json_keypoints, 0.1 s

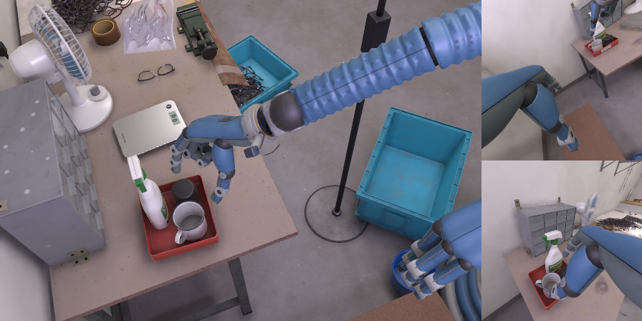R 1019 -467 227, 44 18 -88, 53 -84 10, 69, tips 27 10 198, 27 139 200, 11 70 120, -19 65 107. L 596 -76 264, 0 0 -100, -100 0 0, 154, tips 26 17 196, 37 -167 198, 7 -168 200, -22 -169 194. Camera 1040 122 1149, -13 -54 -83, -94 34 -8
{"right": {"points": [965.4, -488.0, 332.4, 995.4, -429.6, 222.7, 1042.1, -504.4, 231.4], "thumb": [26.6, 10.2, 198.3], "index": [26.7, 139.2, 200.1], "middle": [10.7, 70.2, 119.8], "ring": [-18.6, 64.8, 106.8]}, "left": {"points": [595.5, -76.3, 384.5, 508.9, -76.0, 264.4, 682.5, -76.1, 264.6], "thumb": [26.4, 17.3, 196.4], "index": [37.1, -167.1, 198.5], "middle": [7.1, -167.7, 199.6], "ring": [-22.1, -168.6, 193.7]}}

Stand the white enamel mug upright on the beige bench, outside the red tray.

{"right": {"points": [979.5, -491.2, 333.3, 1015.5, -433.9, 224.7, 1059.5, -510.3, 235.3], "thumb": [26.8, 10.3, 198.2], "index": [26.7, 139.4, 200.1], "middle": [10.7, 70.2, 119.9], "ring": [-18.6, 64.4, 106.5]}, "left": {"points": [595.6, -76.3, 384.4, 508.7, -76.0, 264.5, 682.3, -76.1, 264.4]}}
